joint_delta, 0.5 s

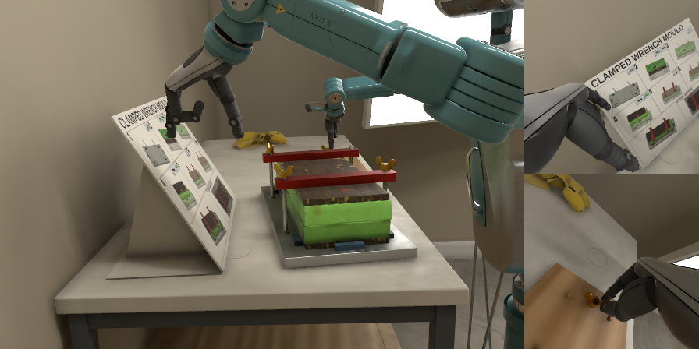R joints 100 62 -89 77 51 -90 97, 586 -554 832, 0 0 -100, 15 -99 0, 0, tips 15 39 124, 19 51 125, 6 44 72. L joints 120 76 -79 86 96 -73 25, 577 446 1038, 6 -33 -94, -99 -14 -1, 62, tips 15 5 124, 15 -99 125, 6 -43 74. Torso joints 168. Base. Camera 255 1074 1136, 34 -91 -24, -94 -33 -5

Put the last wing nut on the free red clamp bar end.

R550529494586513470470500t503518493i501481491m500500495 L501500500500500499500499t500500500i500500500m500500500
